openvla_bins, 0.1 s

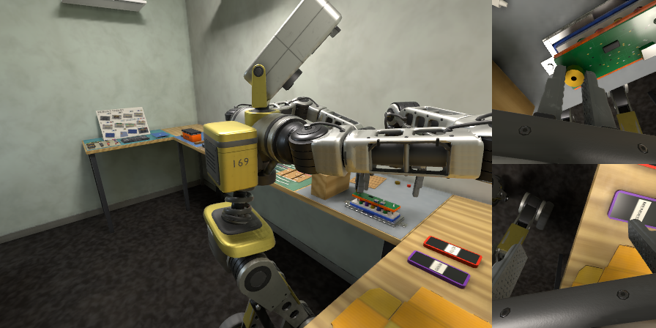R 408 70 683, 4 94 33, 90 11 -42, 110. L 443 94 943, 3 94 33, -11 33 -94, 19. Base. Camera 498, -4 -94 -33

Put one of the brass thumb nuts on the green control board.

128 128 128 128 128 128 255 128 128 128 129 165 141 0 128 128 128
